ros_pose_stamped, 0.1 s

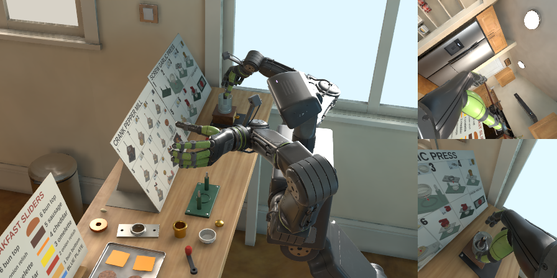R 321 -682 151, 39 8 -92, 20 -98 0, 72, tips 15 4 124, 23 90 126, 6 90 126, -10 39 65, -21 39 59. L 319 251 537, 98 12 17, 13 -99 -9, 96, tips 15 12 123, 21 -106 124, 4 -106 125, -13 -107 122, -28 -104 102. Base. Camera 79 1352 1291, 13 -82 -56, -99 -15 1
right_pose: {position: {x: 0.3210, y: -0.6817, z: 0.1515}, orientation: {x: -0.974, y: -0.099, z: -0.203, w: 0.023}}
right_gripper: {position: 0.0716}
right_thumb: {thumb_x: 0.0151, thumb_y: 0.0036, thumb_z: 0.1243}
right_index: {index_x: 0.0233, index_y: 0.0901, index_z: 0.1256}
right_middle: {middle_x: 0.0063, middle_y: 0.0903, middle_z: 0.1256}
right_ring: {ring_x: -0.0098, ring_y: 0.0395, ring_z: 0.0653}
right_little: {little_x: -0.0213, little_y: 0.0390, little_z: 0.0595}
left_pose: {position: {x: 0.3188, y: 0.2511, z: 0.5367}, orientation: {x: -0.644, y: -0.008, z: -0.761, w: 0.081}}
left_gripper: {position: 0.0960}
left_thumb: {thumb_x: 0.0150, thumb_y: 0.0120, thumb_z: 0.1231}
left_index: {index_x: 0.0211, index_y: -0.1057, index_z: 0.1242}
left_middle: {middle_x: 0.0040, middle_y: -0.1062, middle_z: 0.1253}
left_ring: {ring_x: -0.0126, ring_y: -0.1069, ring_z: 0.1215}
left_little: {little_x: -0.0281, little_y: -0.1044, little_z: 0.1022}
base: {forward: 0.0000, left: 0.0000, turn_left: 0.000}

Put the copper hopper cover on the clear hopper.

right_pose: {position: {x: 0.3270, y: -0.6548, z: 0.1794}, orientation: {x: -0.973, y: -0.120, z: -0.197, w: 0.027}}
right_gripper: {position: 0.0717}
right_thumb: {thumb_x: 0.0150, thumb_y: 0.0035, thumb_z: 0.1243}
right_index: {index_x: 0.0233, index_y: 0.0904, index_z: 0.1255}
right_middle: {middle_x: 0.0063, middle_y: 0.0901, middle_z: 0.1256}
right_ring: {ring_x: -0.0098, ring_y: 0.0405, ring_z: 0.0661}
right_little: {little_x: -0.0211, little_y: 0.0390, little_z: 0.0599}
left_pose: {position: {x: 0.3189, y: 0.2509, z: 0.5367}, orientation: {x: -0.644, y: -0.008, z: -0.761, w: 0.080}}
base: {forward: -0.0001, left: 0.0000, turn_left: 0.000}
